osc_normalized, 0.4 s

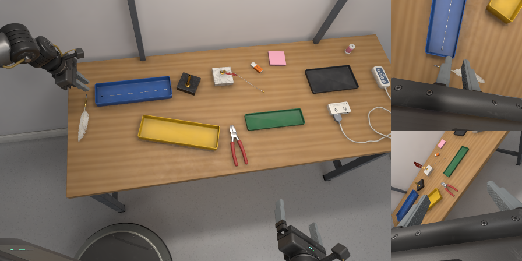R 402 -522 315, 83 5 -56, -19 -92 -35, 110. L 658 251 168, 15 -32 -94, -90 -44 1, 20. Base. Camera 244 -256 1060, 38 7 -92, 30 -95 5

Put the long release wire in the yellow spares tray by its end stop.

[0.000, 0.000, 0.000, 0.000, 0.000, 0.000, -1.00, 0.197, 0.125, -0.386, 0.000, 0.000, 0.000, 0.63, 0.000, 0.000, 0.000]
